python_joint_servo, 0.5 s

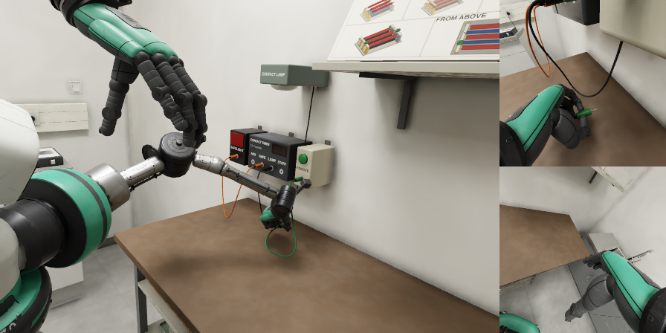R joints 161 11 -81 77 -71 107 -110, 361 50 463, 0 0 -100, 100 0 0, 96, tips 15 -12 123, 21 106 124, 4 106 125, -13 107 122, -28 104 102. L joints -35 117 16 71 75 -79 153, 474 705 37, 30 36 -88, 76 -65 -1, 2, tips 18 -34 106, 19 -58 108, 7 -44 67, -10 -41 59, -21 -41 54. Torso joints 181. Base. Camera 554 -296 531, -19 94 -27, 98 21 5
right.servo_j([2.812, 0.192, -1.421, 1.337, -1.236, 1.865, -1.917])
right.gripper.move(0.096)
right.move_thumb(0.015, -0.012, 0.123)
right.move_index(0.021, 0.106, 0.124)
right.move_middle(0.004, 0.106, 0.125)
right.move_ring(-0.013, 0.107, 0.122)
right.move_little(-0.028, 0.104, 0.102)
left.servo_j([-0.604, 2.049, 0.275, 1.245, 1.305, -1.376, 2.675])
left.gripper.move(0.002)
left.move_thumb(0.018, -0.034, 0.106)
left.move_index(0.019, -0.058, 0.108)
left.move_middle(0.007, -0.044, 0.067)
left.move_ring(-0.010, -0.041, 0.059)
left.move_little(-0.021, -0.041, 0.054)
torso.move(0.181)
base.move(0.000, 0.000, 0.000)

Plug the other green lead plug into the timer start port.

left.servo_j([-0.608, 2.051, 0.276, 1.242, 1.306, -1.376, 2.674])
left.gripper.move(0.000)
left.move_thumb(0.018, -0.036, 0.104)
left.move_index(0.019, -0.055, 0.106)
left.move_little(-0.021, -0.040, 0.054)
